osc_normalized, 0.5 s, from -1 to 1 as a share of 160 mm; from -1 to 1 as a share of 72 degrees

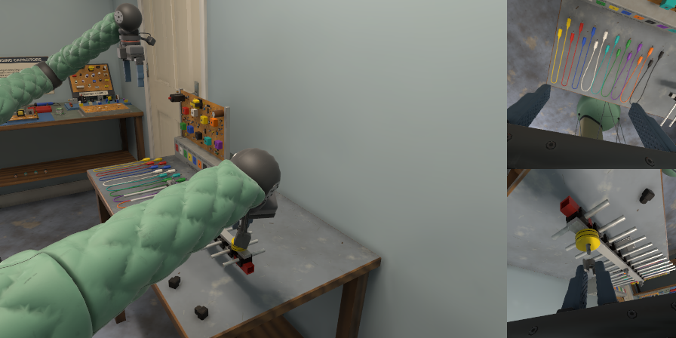R 774 -172 182, 0 62 -79, -100 0 0, 13. L 491 534 368, 0 0 -100, 47 -88 0, 110. Camera 674 -834 577, 17 91 -38, 98 -17 3

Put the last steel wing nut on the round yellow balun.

[-0.005, -0.011, -0.005, 0.000, 0.000, -0.001, 0.99, 0.009, -0.002, -0.003, 0.000, 0.000, -0.001, -1.00]
